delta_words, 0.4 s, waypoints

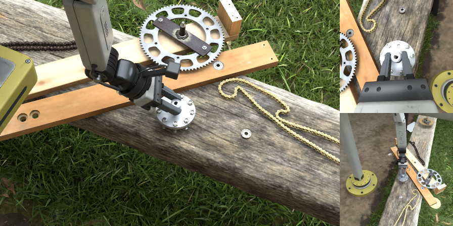R 43 951 608, 74 67 -3, -4 0 -100, 21. Camera 1468, 3 85 52, 100 -4 0

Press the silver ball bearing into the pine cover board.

R right 145 down 10 near 36 ccw 13 close 21
